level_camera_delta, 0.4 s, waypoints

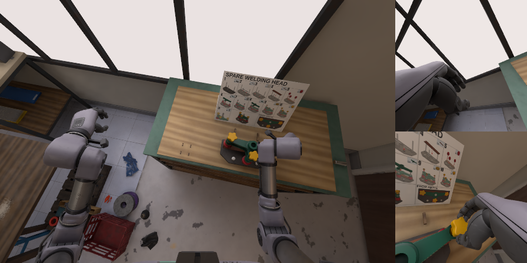R 383 674 197, -1 100 1, 85 0 53, 31, tips 5 23 123, 23 71 125, 5 69 125, -12 41 57, -27 38 53. L -380 540 255, -7 94 34, 18 35 -92, 27, tips 15 -26 125, 22 -68 126, 5 -67 125, -11 -40 66, -27 -38 59. Base. Head 0 69. Camera 854, 0 93 37, 100 0 0

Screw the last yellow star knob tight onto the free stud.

R502499498499508499485t517533489i499483495m500486495r500502499l500501499 L502501499500500500501t500500500i500500500m500500500r500500500l500500500 B500500500
